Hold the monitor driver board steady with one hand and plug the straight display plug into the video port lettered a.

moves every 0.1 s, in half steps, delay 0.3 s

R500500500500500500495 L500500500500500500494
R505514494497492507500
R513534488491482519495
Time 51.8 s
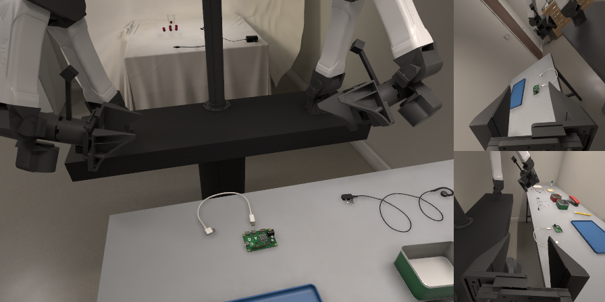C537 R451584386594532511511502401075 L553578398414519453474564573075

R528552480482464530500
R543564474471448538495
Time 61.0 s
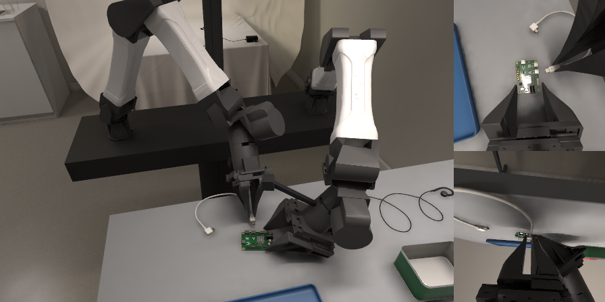C537 R512627359513568428598502519010 L515629346448585500503502600049

L539614568533500467500
L539612571
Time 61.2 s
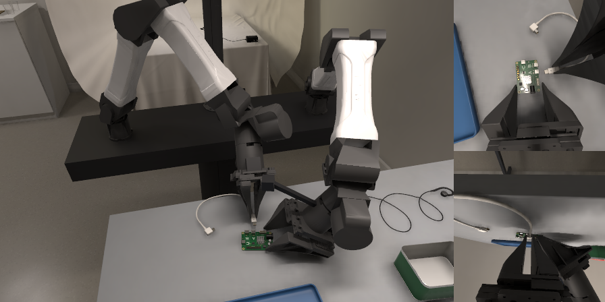C537 R512627359507568427599502512010 L515629346448585500503501600049

R496508498498506504500
hold
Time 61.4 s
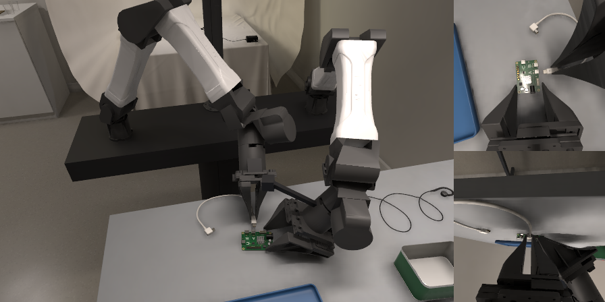C537 R512628358502567425600502504010 L515630346448586501503501600044

hold
hold
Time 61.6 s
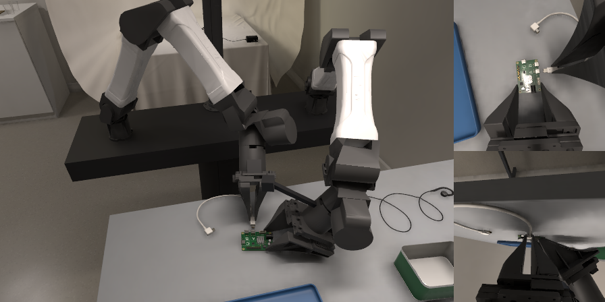C537 R511628358499566425600503502010 L515630346449586501503501600044

hold
hold
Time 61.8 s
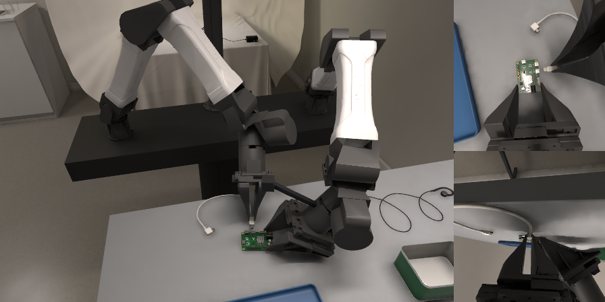C537 R511628358499566425600503501010 L515630346449586501503501600044

hold
R503508498506498501500
R505508496510494500500
R505508494512494499500
R506506491
R503504488
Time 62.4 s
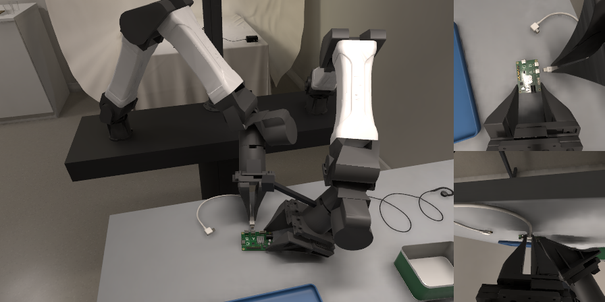C537 R511628358499566425600503501010 L515630346449586501503501600044

R503502490504498499500
R505502494503502498500
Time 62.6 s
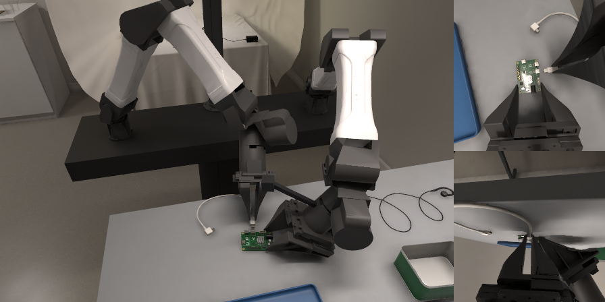C537 R511628358499567426600503501010 L515630346449586501503501600044

R506502495504504495500
R506502495503506493500
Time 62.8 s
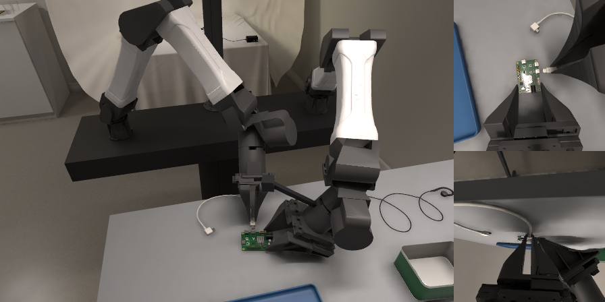C537 R511629357500569427600502502010 L515630346449586501503501600044

R505502494503506493500
R502500486500508493500
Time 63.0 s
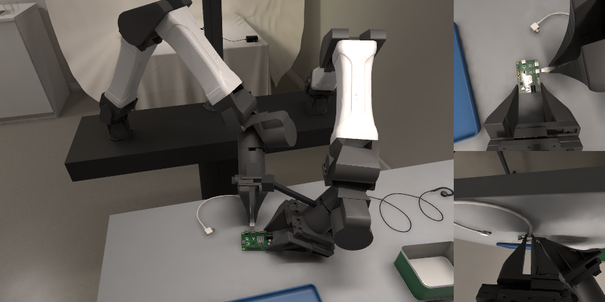C537 R511629356500569428600502502010 L515630346449586501503501600044

R502494479495508494500
R504488468490514490500
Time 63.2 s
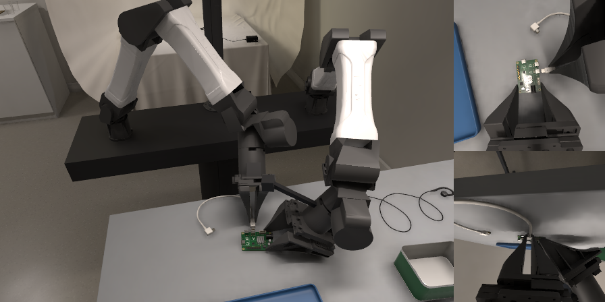C537 R511629356500569428600501502010 L515630346449586501503501600044

R506480456486516488500
R503480456484512492500
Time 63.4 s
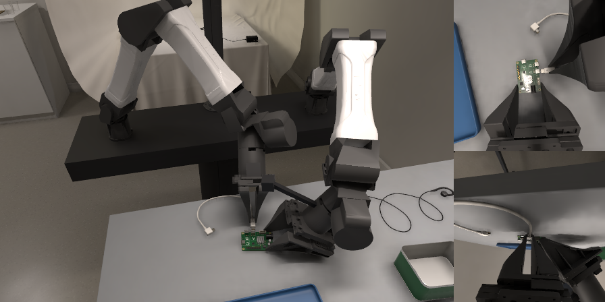C537 R511629356500569428600500501010 L515630346449586501503501600044

R500480456486506498500
R501480457486506498500
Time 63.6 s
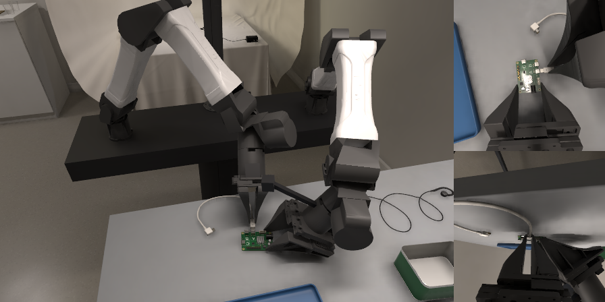C537 R511629356500569428600500500010 L515630346449586501503501600044

R503478456485508496500
R504478458485510493500
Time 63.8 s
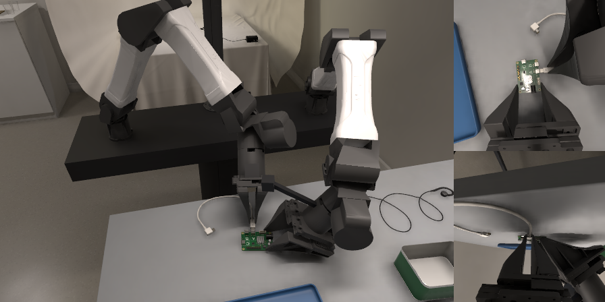C537 R511629355500569428600499498010 L515630346449586501503501600044

hold
hold
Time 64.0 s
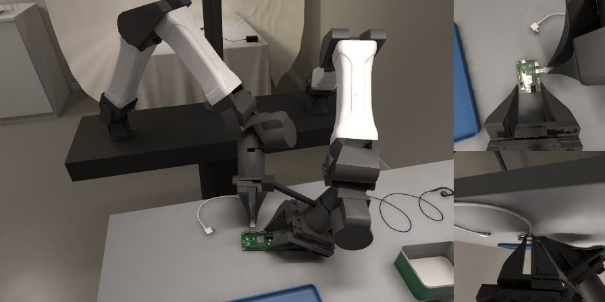C537 R511628355500569428600499499010 L515630346449586501503501600044

R515478462487512485500
R523478464490510480500
R521478465491502487500
R514480465490496497500
R507484465485500503500
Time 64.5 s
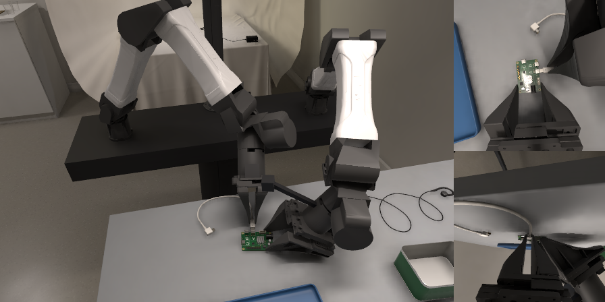C537 R511628355500569428600499499010 L515630346449586501503501600044

R500486463482508506500
R498484460480510507500
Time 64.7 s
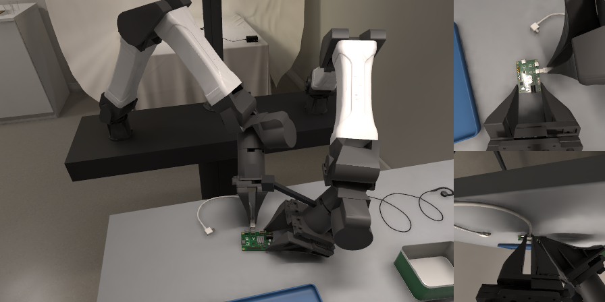C537 R511628355500569428600499499010 L515630346449586501503501600044

R494480450477512509500 L538610576535502467500
R480472418469522505500 L536614607548506468500
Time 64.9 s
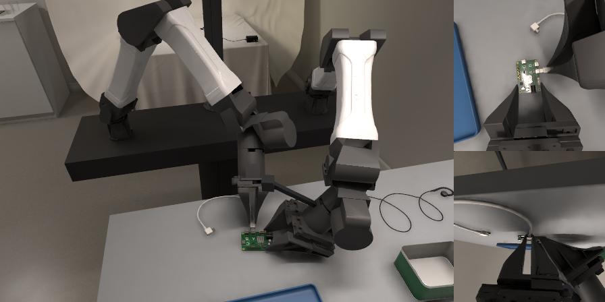C537 R511628355500569428600501501010 L515630346449586501503501600044

R464464383458534500500 L534616639558512468500
R452452355448546493500 L534616646561514468500
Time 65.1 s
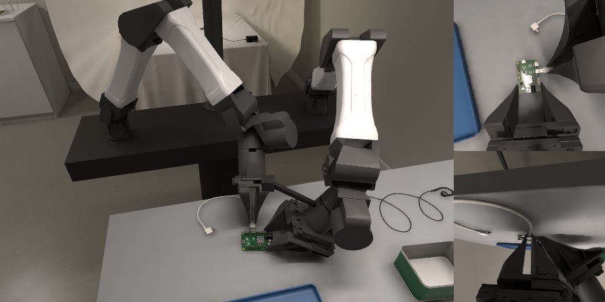C537 R511629355499569427600502501010 L515630346449586501503501600044

R443442336439554490500 L535616647563514467500
R440438339438550493500
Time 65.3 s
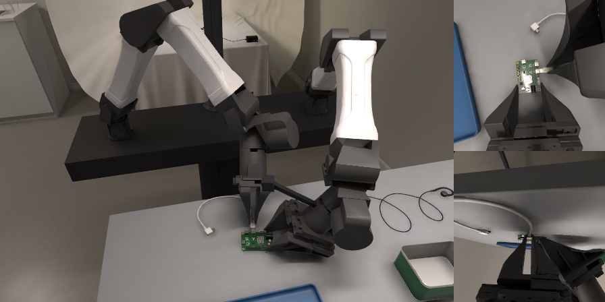C537 R511629355498568427600504500010 L515630346449586501503501600044

R439436344440546499500
R442436355443546497500
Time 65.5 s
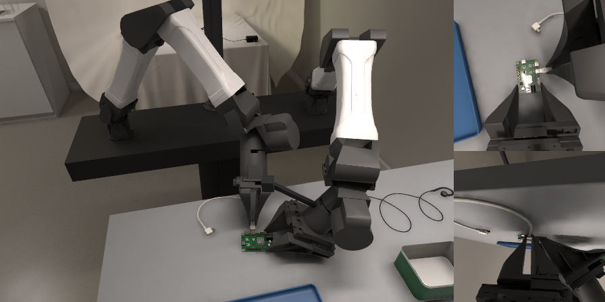C537 R510629353496567426600504499010 L515630346448586500503502600044

R444436358443548492500
R441436360445546495500
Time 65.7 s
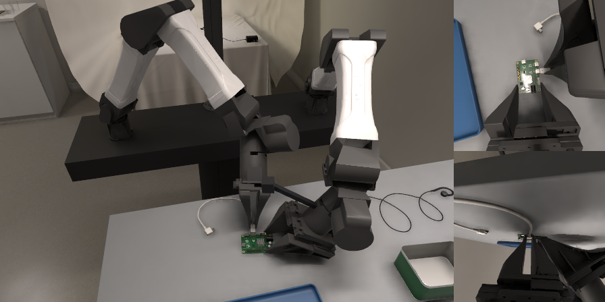C537 R510629351496566425600503497010 L515630345448586499502502600044

R439438361446542500500
R439438361444544498500
R444440368448544496500
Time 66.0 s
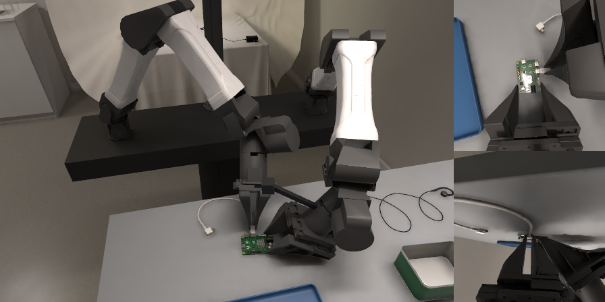C537 R510629351495566425600503497010 L515630345448586499501502600044

R458454397459534498500
R472470431472522498500 L538614655561518468500
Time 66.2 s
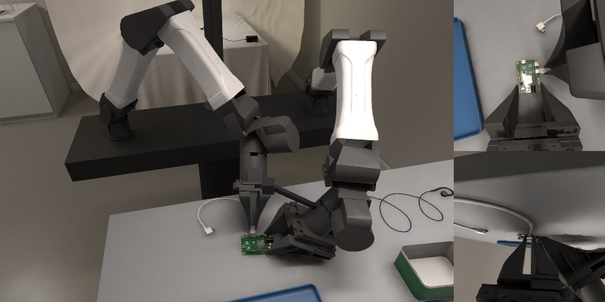C537 R510629350496566425600503497010 L515630345448586499501502600044

R485484469486512501500 L540612617545512467500
R493496500498502504500 L542606576531506468500
R495498506501500504500 L542606568528504467500
L541606567
R491498504
hold
hold
R491502509502500503500 L543604553524502468500
R492508520505498504500 L544600537517500468500
R491514529511494505500 L546598526514498468500
R491518536512494506500 L546596519511496467500
R490520537515494507500 L546596519
R489518533512494506500 L544596523
R490508517505498504500 L541600540519500469500
R491498501500502500500 L537604555524502468500
R492496499 L537606557527504468500
L539606558
R493496500500502500500
L540604555524502468500
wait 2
R495496504500502500510 L524568537516502481500
R494498502500502500511 L512536521511502492500
R490498503500502503500 L508530519509502496500
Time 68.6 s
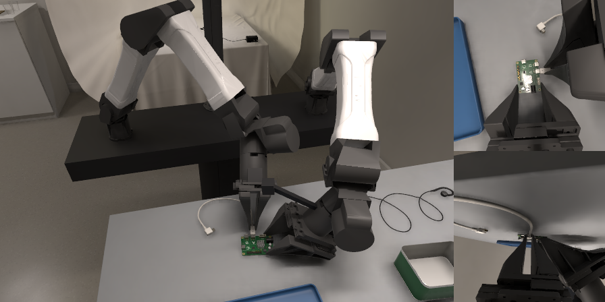C537 R511629352497566425600503499010 L515630344449586498500502600044

R485496506501504504503 L508530519509502496525
R484476512
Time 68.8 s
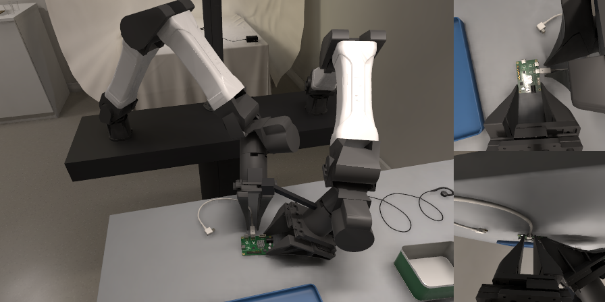C537 R511629352497566425600503499021 L515630344448586498500503600044

R486452518498506504500 L507532520
R489424530 L507516500500500493500
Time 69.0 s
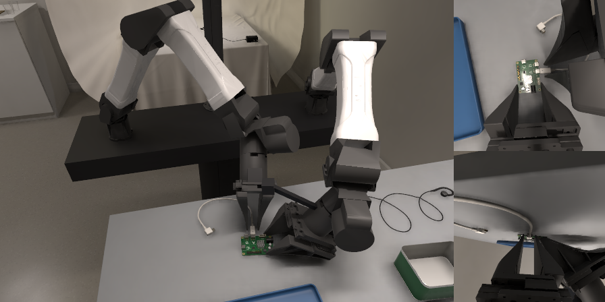C537 R511629352497566425600503499024 L515629344448585497500503600044

R495396541 L508492497497500492500
R504380549494502495500 L512468499498502494500
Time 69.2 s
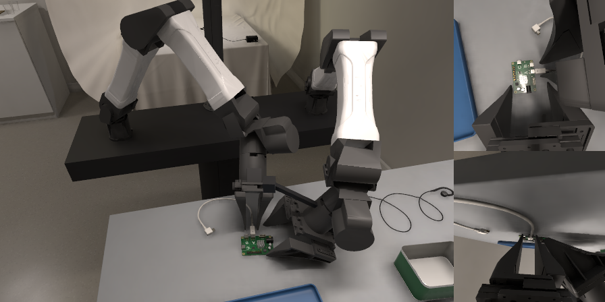C537 R510629353496567426600505499024 L515629346447585501501500600069

R510374552493502493516 L520440503499502496500
R510386547494502492500 L533404501498502497500
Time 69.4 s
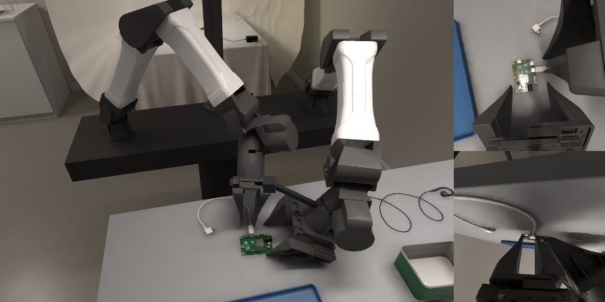C537 R509628354494567426600506498024 L515629346447585501501500600069

R507402544493502493500 L543368494493502500500
R503424535494502495500 L553352481486500501500
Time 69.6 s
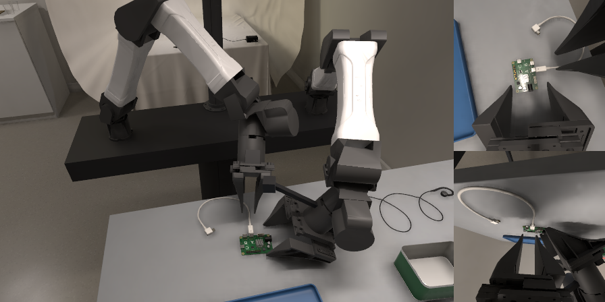C537 R510619358495567426600505499024 L516628346447585501501499600069

R500442527495502496500 L557358473484498502500
R501456514 L550386481486500501500
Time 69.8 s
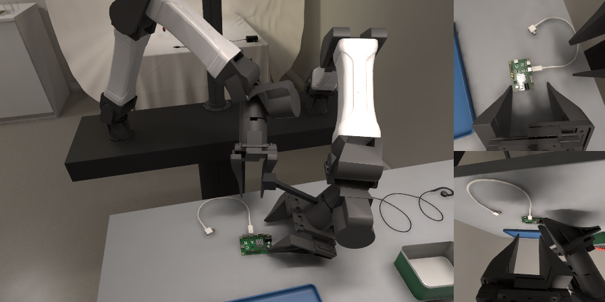C537 R511612362498566425600503499040 L517625347448585504501496600069

L536422491491500501500
L521452502496502501500
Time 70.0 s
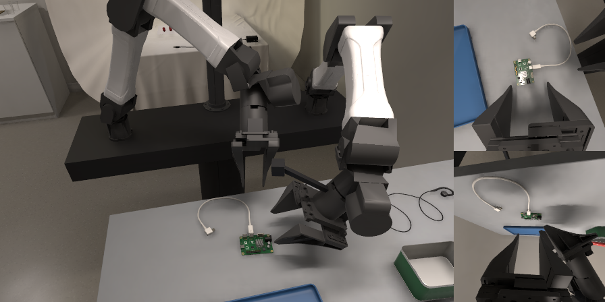C537 R512608365498566425600502500040 L521616345448585500500500600069

hold
hold
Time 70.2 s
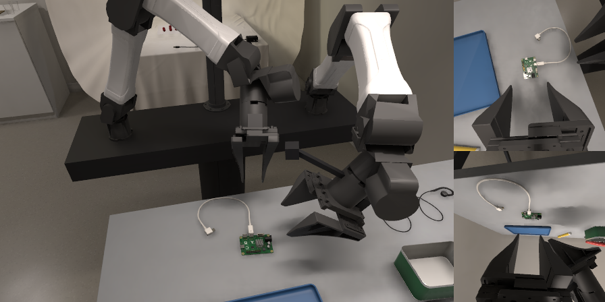C537 R511607367498566425600503500040 L525608342448585496499504600069

hold
hold
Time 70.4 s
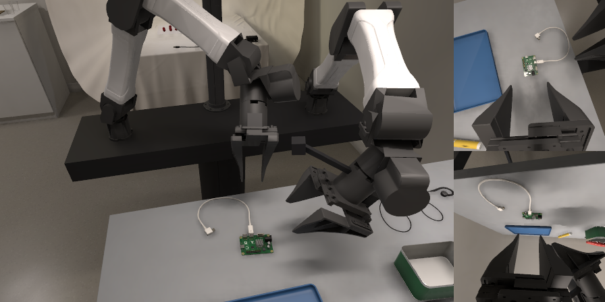C537 R511607367497566425600503499040 L526607343448585496499503600069

hold
hold
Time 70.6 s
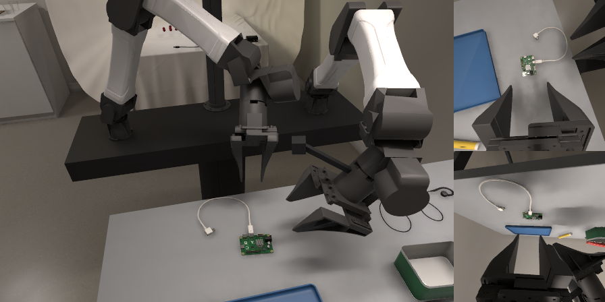C537 R511607367497566425600504499040 L527607343448585497499502600069

hold
hold
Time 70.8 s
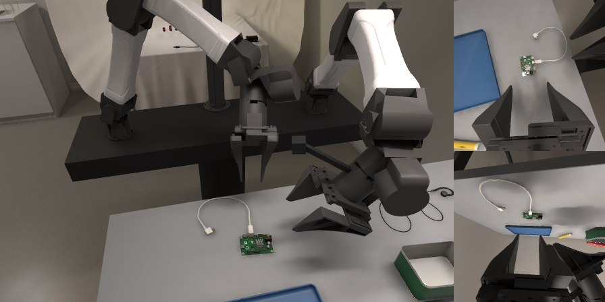C537 R511607367497566425600504499040 L527607344448585498499502600069

hold
hold
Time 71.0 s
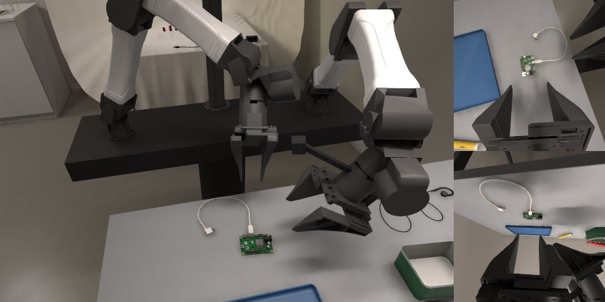C537 R511607367497566425600504499040 L527607344448585498499502600069

hold
hold
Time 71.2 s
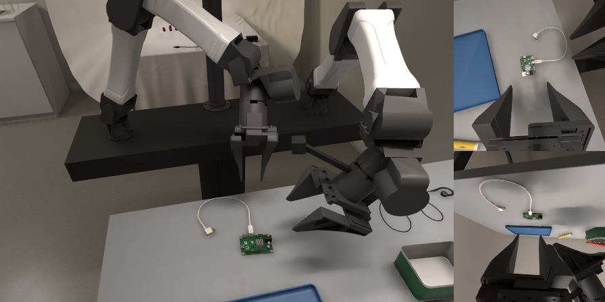C537 R511607367497566425600504499040 L527607344448585498499502600069

done
